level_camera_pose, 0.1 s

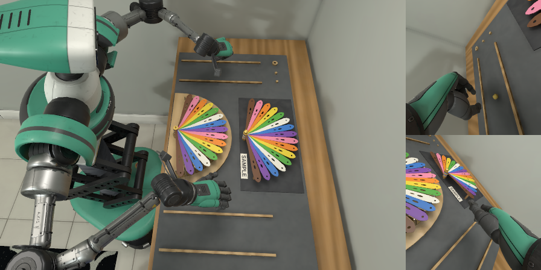R 2 843 295, -1 100 0, 95 1 31, 0, tips 65 96 80, 23 80 105, 4 84 111, -14 79 106, -32 69 91. L 63 868 908, -20 88 44, -91 0 -41, 12, tips 15 -27 124, 15 -66 125, 6 -43 74, -10 -40 66, -22 -39 60. Base. Camera 1768, -1 85 53, 100 1 0
R501711324499600500595501531000t500500500i500500500m500500500r500500500l500500500 L516717477480588544409500459012t500500500i500500500m500500500r500500500l500500500 B500500500

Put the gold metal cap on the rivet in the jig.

L516721477480587545409500459013r499500500l501500499
